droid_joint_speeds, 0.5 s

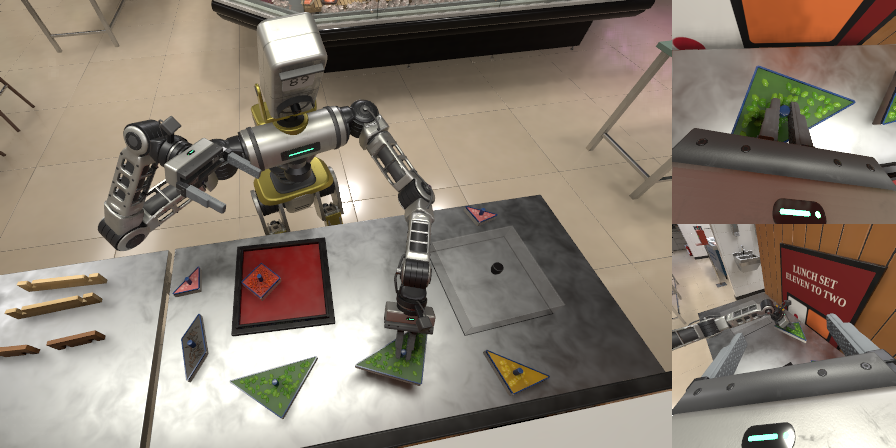R joints 74 64 -5 130 -80 79 16, 342 -193 1307, 72 64 -26, 69 -69 20, 110. L joints 70 12 -54 60 -128 65 6, 679 44 949, 55 -33 -77, -52 -86 0, 13. Torso joints 387. Base. Camera 811 -177 1782, -54 22 -81, 39 92 -1

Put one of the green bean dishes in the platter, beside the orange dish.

[-0.01, 0.00, 0.01, 0.01, 0.00, -0.01, 0.00, 0.00, -0.22, 0.17, -0.05, 1.01, -0.15, 0.36, 0.48, 1.00, 0.002, 0.000, 0.000, 0.000]
